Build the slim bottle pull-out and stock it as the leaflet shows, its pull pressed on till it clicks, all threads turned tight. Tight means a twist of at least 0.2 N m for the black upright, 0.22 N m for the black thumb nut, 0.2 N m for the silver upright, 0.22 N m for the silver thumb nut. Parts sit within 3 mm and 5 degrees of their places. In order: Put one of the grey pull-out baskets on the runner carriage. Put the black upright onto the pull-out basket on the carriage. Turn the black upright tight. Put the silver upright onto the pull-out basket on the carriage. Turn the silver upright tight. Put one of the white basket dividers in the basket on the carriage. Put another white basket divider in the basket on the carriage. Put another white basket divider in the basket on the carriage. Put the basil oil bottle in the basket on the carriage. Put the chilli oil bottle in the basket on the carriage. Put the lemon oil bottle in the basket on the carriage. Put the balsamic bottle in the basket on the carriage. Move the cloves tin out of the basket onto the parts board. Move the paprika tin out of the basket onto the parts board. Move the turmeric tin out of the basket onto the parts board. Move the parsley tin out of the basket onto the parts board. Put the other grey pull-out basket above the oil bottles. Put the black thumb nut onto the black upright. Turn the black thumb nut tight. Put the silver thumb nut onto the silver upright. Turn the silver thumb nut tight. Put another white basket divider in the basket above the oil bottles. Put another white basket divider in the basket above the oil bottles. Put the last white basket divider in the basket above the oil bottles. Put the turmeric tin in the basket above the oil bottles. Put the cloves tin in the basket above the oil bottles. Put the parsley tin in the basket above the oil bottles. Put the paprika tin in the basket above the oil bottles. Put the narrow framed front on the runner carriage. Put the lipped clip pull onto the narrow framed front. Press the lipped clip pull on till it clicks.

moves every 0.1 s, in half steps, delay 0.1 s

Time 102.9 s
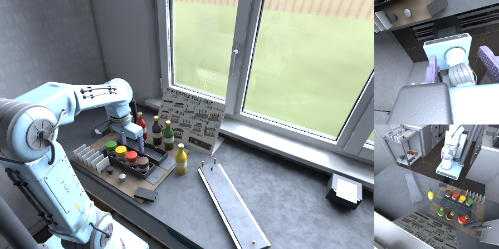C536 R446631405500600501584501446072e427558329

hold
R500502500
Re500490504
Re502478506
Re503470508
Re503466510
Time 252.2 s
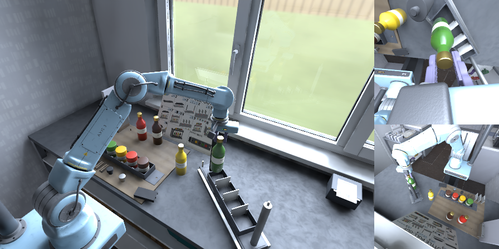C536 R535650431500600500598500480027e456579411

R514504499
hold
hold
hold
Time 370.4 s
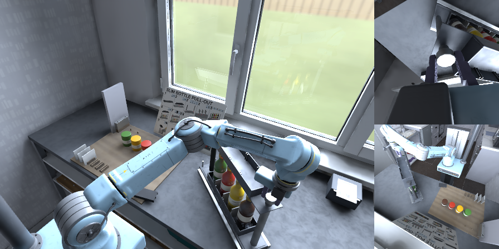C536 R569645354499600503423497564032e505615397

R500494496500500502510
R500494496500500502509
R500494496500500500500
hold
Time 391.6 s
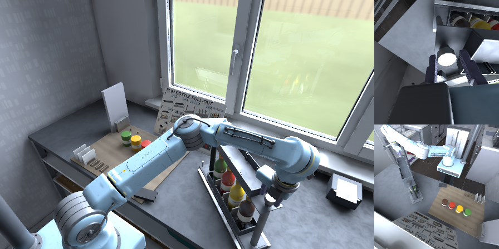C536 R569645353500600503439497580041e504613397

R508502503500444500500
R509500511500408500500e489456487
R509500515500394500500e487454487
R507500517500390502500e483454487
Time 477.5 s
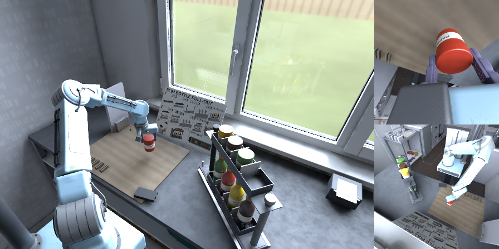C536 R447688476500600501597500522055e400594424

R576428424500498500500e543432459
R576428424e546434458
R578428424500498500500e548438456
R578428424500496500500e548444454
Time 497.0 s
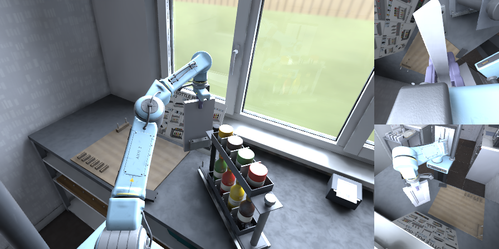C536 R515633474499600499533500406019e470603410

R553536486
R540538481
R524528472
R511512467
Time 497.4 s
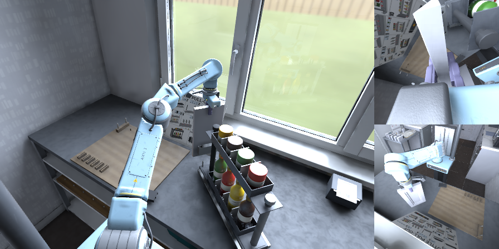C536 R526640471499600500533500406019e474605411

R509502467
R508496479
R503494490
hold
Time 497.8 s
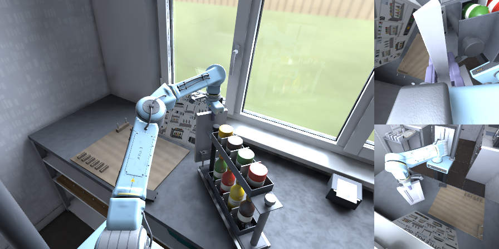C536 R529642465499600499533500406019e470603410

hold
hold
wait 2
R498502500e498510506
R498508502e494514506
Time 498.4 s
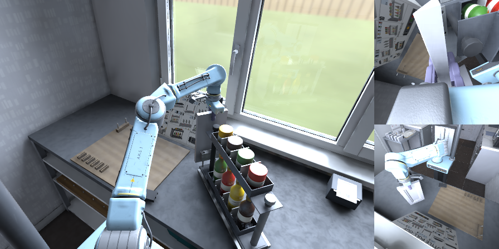C536 R529642465499600499533500406019e470603410

R498512502e494508504
R498510500
R498510498
R500512498
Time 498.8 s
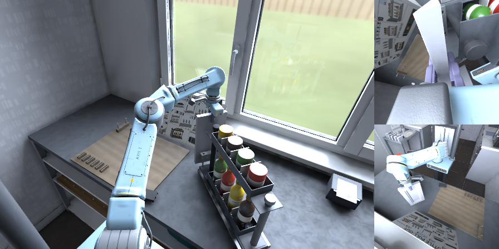C536 R528645465499600500533500406019e469605412

R500512498
R502512500
hold
hold
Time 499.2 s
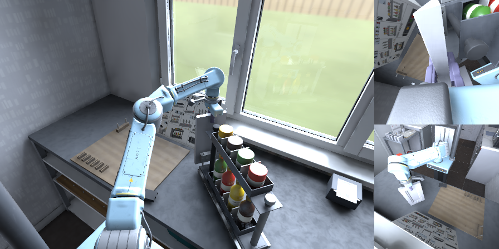C536 R528645465500600500533500406019e468605412

R502506500
R502498500
R502492498
R502486498
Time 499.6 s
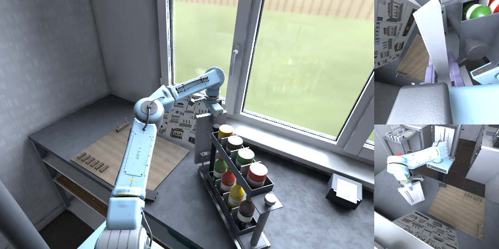C536 R528645465499600499533500406019e468605412

R500486498
hold
R498494500
hold
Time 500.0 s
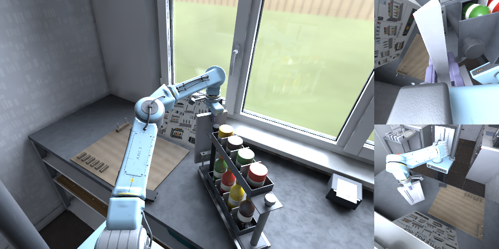C536 R528644465499600499533500406019e469604411

hold
R500496500
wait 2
R500502498
R500508498
R500512500
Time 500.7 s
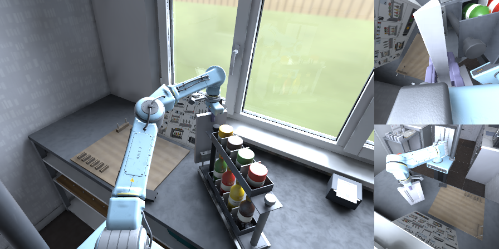C536 R528644465499600500533500406019e469605411

R500512498
R500508498
hold
hold
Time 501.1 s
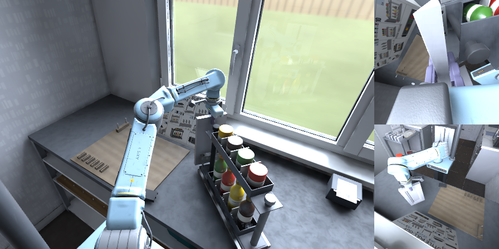C536 R529647465499600499533500406019e468606412

hold
R498502502
R498510504
R498522504
R500532502
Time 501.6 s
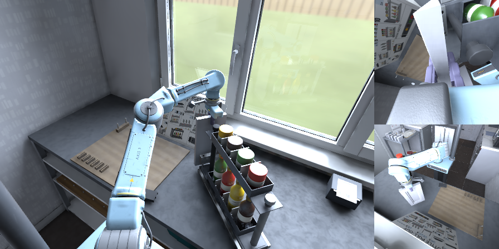C536 R528648465499600499533499406019e468607412

R500528500
R500518498e494516506
R498506498e496510504
hold
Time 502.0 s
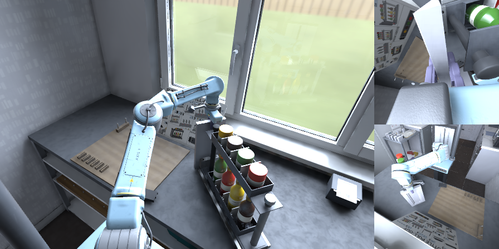C536 R528655465499600499533500406019e466610414

hold
hold
R500500500500500502510
hold
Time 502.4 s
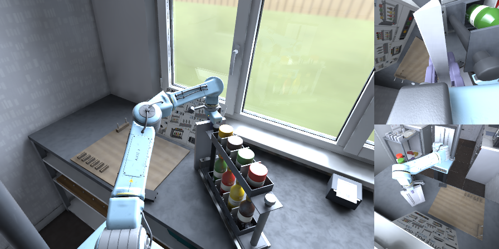C536 R528655465499600499533499406019e466611414

R500502500500500500500
R500502500
R500490502
R500472504
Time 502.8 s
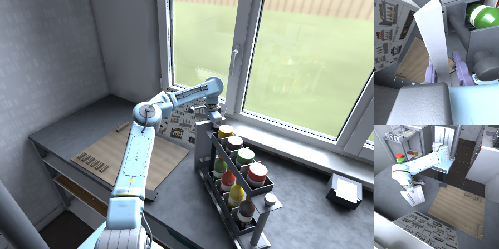C536 R528655465499600499533500406029e466611414

R498444504
R496414500
R477418486500506500500
R445454463500514500500e429464486
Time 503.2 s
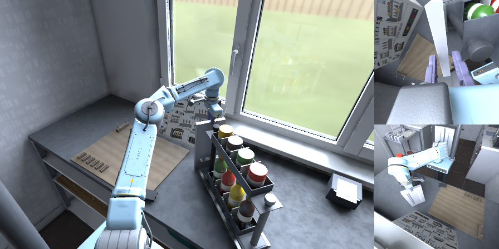C536 R528643466499600499533499406029e469604411

R416494451500520500500e385478489
R408526444500522500500e371494488
R410550443498522500500e372514490
R414574447498522500500e382536493
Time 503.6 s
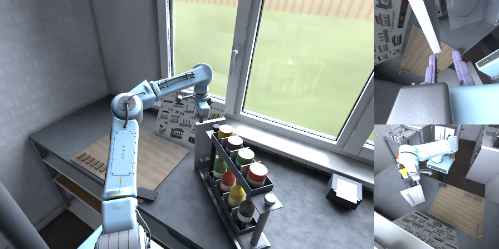C536 R513640456499600500520500402029e448599408

R420592451498520500500e392552493
R426598452498520500500e400564492
R428598452500520500500e408572491
R427598454500518500500e413576485
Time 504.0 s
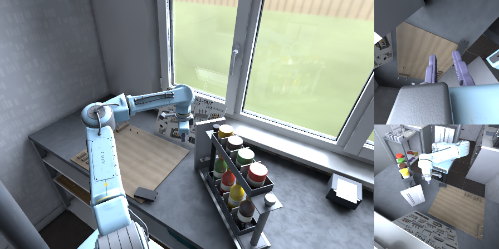C536 R497655447499600500506500400029e424610406

R429598456500518500500e415580479
R429596456498518500500e424584476
R427598454498518500500e424588468
R427598454500518500500e427592460
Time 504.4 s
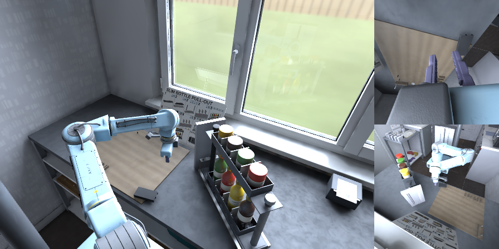C536 R479680435499600500490500400029e405627402

R429596454500518500500e430596452
R435588459500516500500
R443580463500514500500
R456560472500512500500
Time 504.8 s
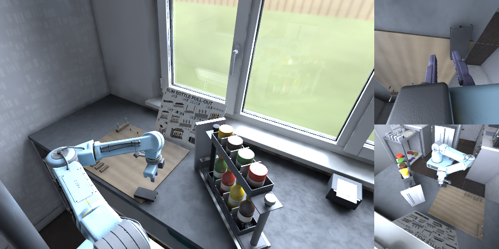C536 R464701425499600500477500403029e390648391

R469542481500508500500
R487520491
R496506498
hold
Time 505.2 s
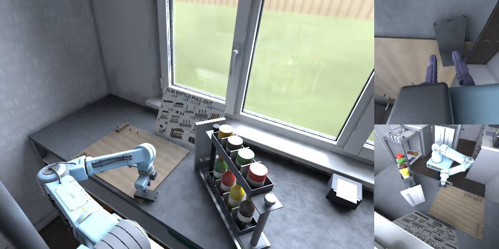C536 R457711421500600500471500404029e384658384

hold
hold
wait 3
R500500500500500500532
hold
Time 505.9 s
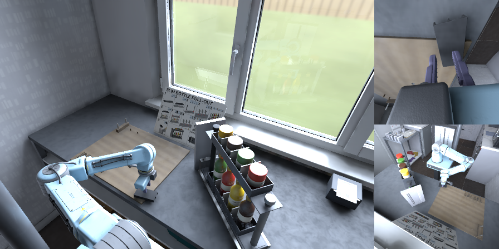C536 R457711421499600500471500404029e384658384

hold
hold
hold
hold
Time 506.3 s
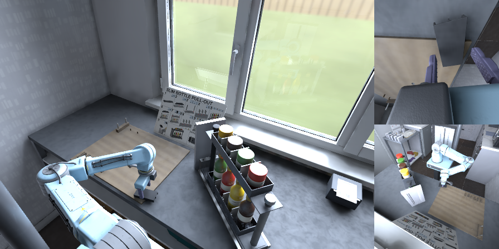C536 R457711421499600500471500404061e384658384

hold
R500508500
R500522502
R500528500e502532496
R500524498e502528496
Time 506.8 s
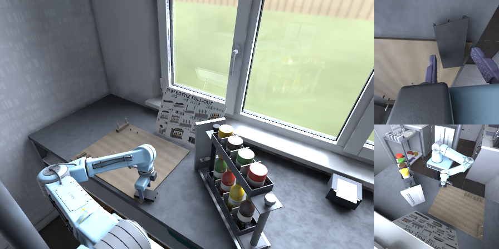C536 R457713421499600500471500404061e384660384

R498518496e498518494
R496512494e498512494
R498508494
hold
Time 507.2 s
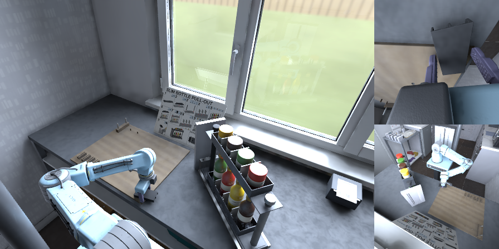C536 R456717420499600500471500404061e384664383

hold
R500500500500500500460
R500500500500500500460
R500500500500500500460
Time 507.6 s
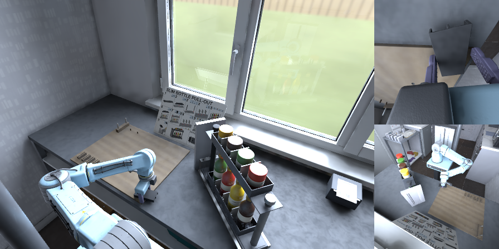C536 R456718420499600500471500404060e384665383

R500500500500500500460
R500500500500500500490
R500500500500500500490
R500498500500500500490
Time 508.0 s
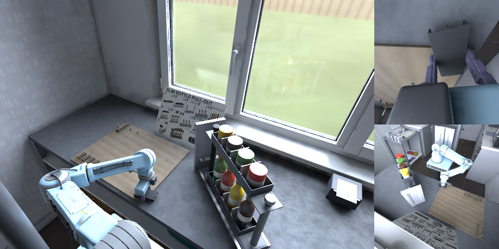C536 R456718420499600500471500404048e384665383

R500488500500502500500
R502472500500504500500
R506458500500516500500
R512450503502536500500
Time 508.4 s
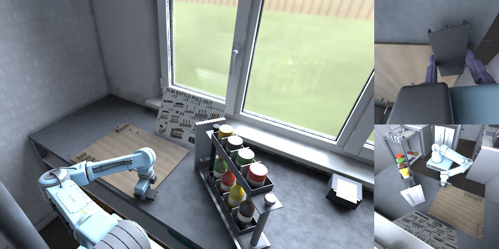C536 R456715420499600500470500405048e384662383

R522456506504558498500e509494513
R528470506504574496500e515518513
R532480507504582494500e519530514
R532482507504582494500e521534514
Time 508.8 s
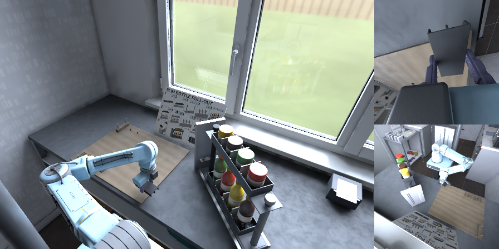C536 R460706421501600502441502420048e386660386

R532484507502582494500e525536516
R534484507502584494500e529536518
R532484507502584494500e529532518
R532484505500584494500e530522521
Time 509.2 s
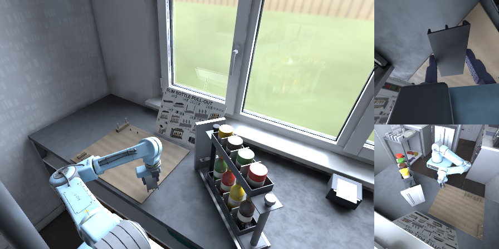C536 R468702422507600502403507478048e391667390

R532484505498582494500e524502522
R530484504498582494500e528498524
R530484504496584494500e530496526
R530484504496582494500e532486529
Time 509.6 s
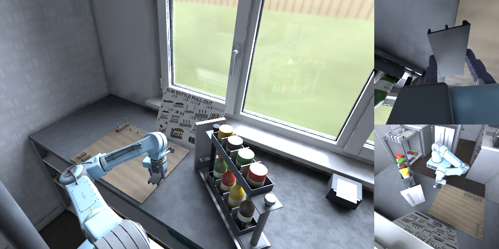C536 R475698424511599495410512541048e398669395

R528484504496580496500
R524484504496572496500
R520488504496560498500
R514492501498542498500e517478515
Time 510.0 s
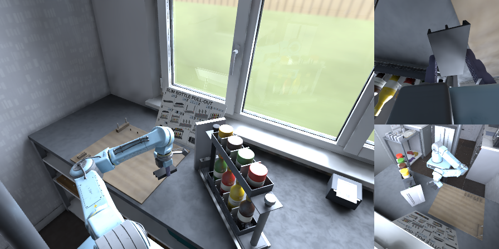C536 R480695424509599486443516581048e405667401

R508496501498524500500e503476508
hold
hold
R500498500500500500500
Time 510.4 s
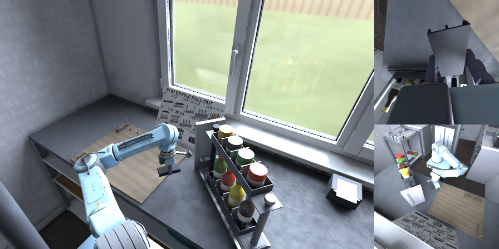C536 R483694425506598482468519593048e407664403

hold
R500500500 B500505500
B500517500
B500532500
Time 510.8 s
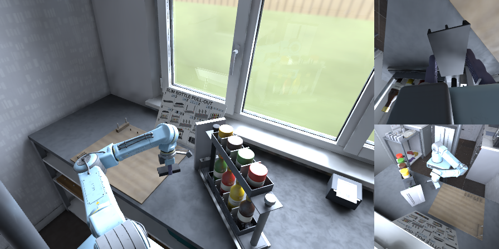C536 R483693425506598482468519593048e407663404

B500544500
B499552500
B499552500
B500548500
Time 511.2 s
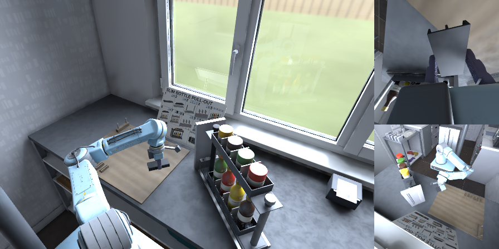C536 R467693435506598482468519593048e392664413

B500537501
B500524501
hold
hold
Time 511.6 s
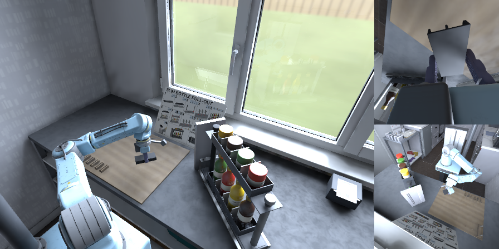C536 R453693444506598482468519593048e377664422

hold
hold
hold
hold
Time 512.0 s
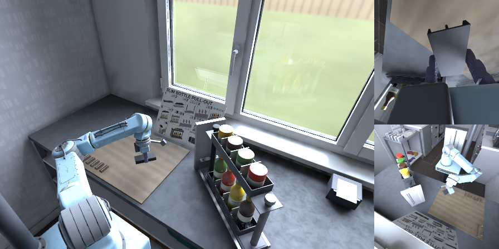C536 R453693444506598482468519593048e378664422

R514484503
R530464506
R547442510
R559426513
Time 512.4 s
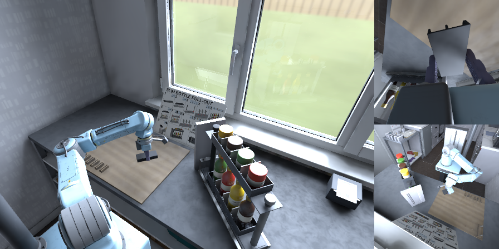C536 R456690445506598482468519593048e380660425

R571414516
R577408516
R579406516
R579404518
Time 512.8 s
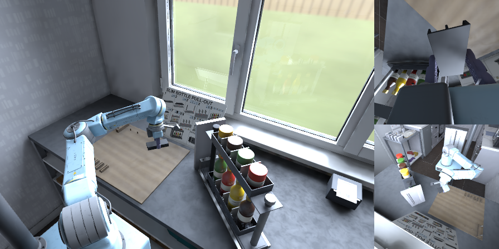C536 R469674448506598482468519593048e393642432

R577408518
R579408518
R587418519
R597434520
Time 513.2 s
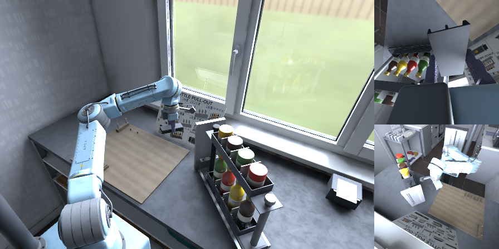C536 R486653452506598482468519593048e412623435

R608460525
R614486525
R612500525
R603504522
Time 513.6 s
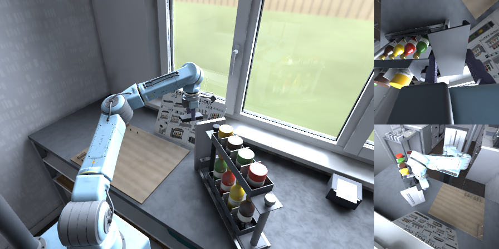C536 R512640457506598482468519593048e438614434

R577504518
R553506514
R525504508
hold
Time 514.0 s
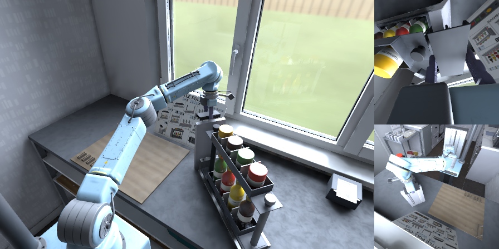C536 R529641461506598482468519593048e460615430

hold
hold
R500502500
hold
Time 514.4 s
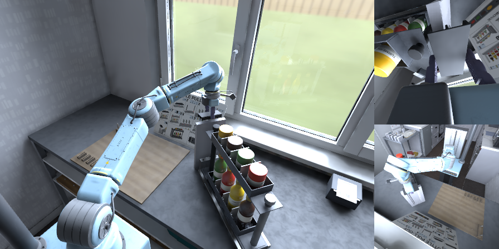C536 R530641461506598482468519593048e461615430

hold
R500510498
R500518498502500500500
R500518500
R500512498
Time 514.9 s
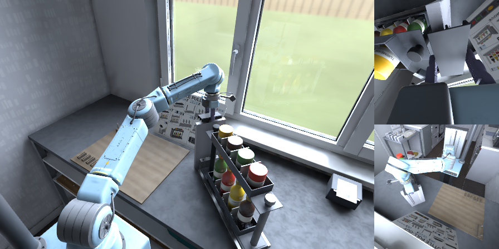C536 R530643461506598483468518593048e460617431

R502506494
R503502492502500500500
R502504494512500503500e496506504
R500508496520500506500
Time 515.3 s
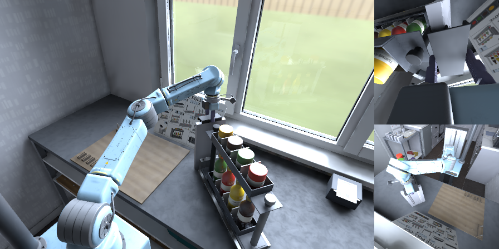C536 R530645460506598484468517593048e459618432

R500510498521500508500
R500508500518500505500
R500506500510502503500
hold
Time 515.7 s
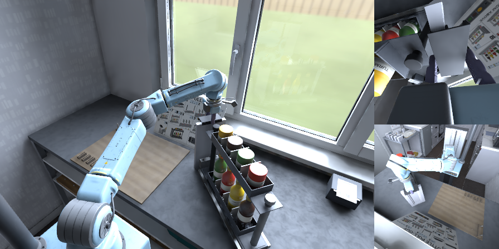C536 R531647460501600498467502594048e458619432

R500500500500500500500
hold
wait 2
R500508500
R500518500
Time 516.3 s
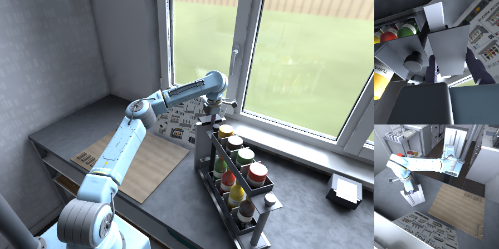C536 R531647460501600499468501595048e457619432

R500522500
R500524500
R500528500
R500532500
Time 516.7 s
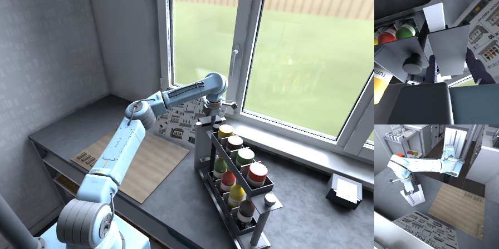C536 R531649460501600501468499595048e457620433

R500536500
R500540502
hold
hold
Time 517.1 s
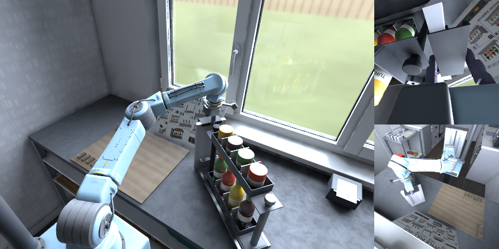C536 R531649460501600502468498595048e457620433

R500526500
R500512500
R500502500496498502500
R500494498
R500492498
